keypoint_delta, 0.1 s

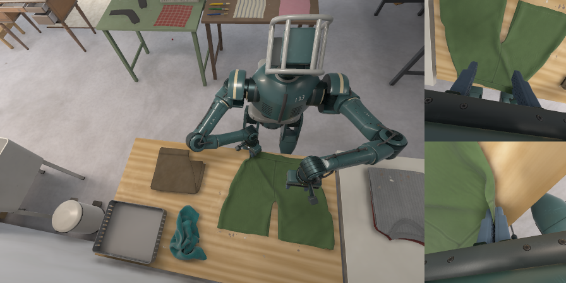R 105 1206 484, 7 98 -18, -62 18 76, 3. L 243 883 206, 0 100 -5, -99 0 16, 59. Base. Camera 2035, -10 90 43, 99 11 0

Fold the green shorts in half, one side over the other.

R505501499498501503504499496 L500500500 B500495500
